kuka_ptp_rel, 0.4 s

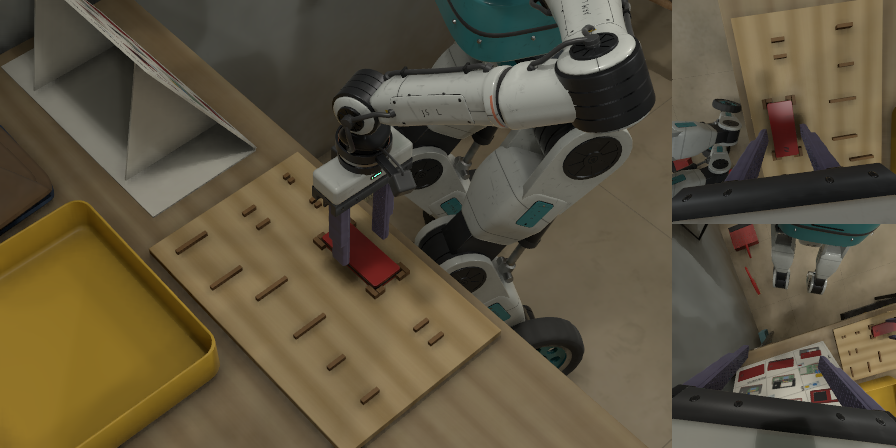R joints 112 19 -78 84 -70 110 -109, 436 -64 1094, 0 0 -100, 0 100 0, 128. L joints -33 114 15 125 93 -62 -18, 354 360 833, 4 3 -100, 89 45 5, 59. Torso joints 306. Camera 574 1240 2041, -13 -60 -79, -97 24 -3

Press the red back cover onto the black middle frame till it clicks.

R: PTP_REL {A1 -0.01, A2 -0.01, A3 -0.01, A4 -0.05, A5 -0.01, A6 0.01, A7 -0.04}
L: PTP_REL {A1 18.33, A2 -6.54, A3 -5.34, A4 0.47, A5 5.08, A6 -13.23, A7 -6.32}
L: GRIP(70.3)
